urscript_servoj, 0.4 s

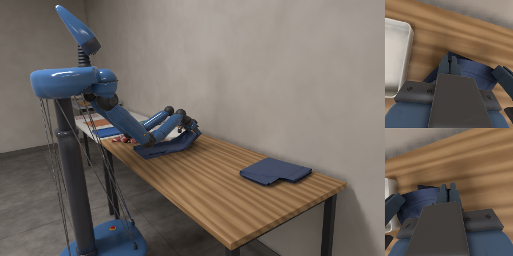R joints -17 34 83 -6 -75 18, 739 -40 108, 67 9 -74, 2 -99 -10, 9. L joints -11 31 87 -4 -76 14, 737 99 109, 67 -7 -74, 2 -99 11, 7. Torso joints 582. Base. Camera -246 -1666 628, 48 84 -24, 86 -51 -5
servoj([-0.2954, 0.5912, 1.4424, -0.1130, -1.3052, 0.3057]) # right
rq_move(231) # right
servoj([-0.1983, 0.5479, 1.5182, -0.0688, -1.3298, 0.2479]) # left
rq_move(237) # left
set_torso([0.582])
set_base([0.000, 0.000, 0.0000])

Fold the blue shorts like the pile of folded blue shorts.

servoj([-0.2896, 0.6138, 1.3770, -0.1003, -1.2992, 0.3059]) # right
rq_move(235) # right
servoj([-0.1949, 0.5546, 1.4970, -0.0552, -1.3270, 0.2402]) # left
rq_move(234) # left
set_base([0.000, 0.000, 0.0001])
